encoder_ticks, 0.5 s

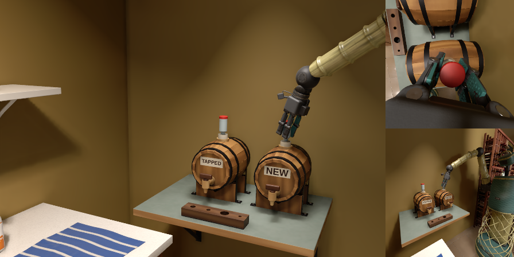R joints 163 7 -19 105 -2 -37 1, 724 -474 310, 32 -12 -94, -36 -93 0, 32. Torso joints 653. Camera 406 1015 613, 43 -88 -20, -90 -44 1
3900,2133,1828,3238,2030,1629,2063,32,653

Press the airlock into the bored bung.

3888,2138,1829,3243,2030,1646,2063,0,653
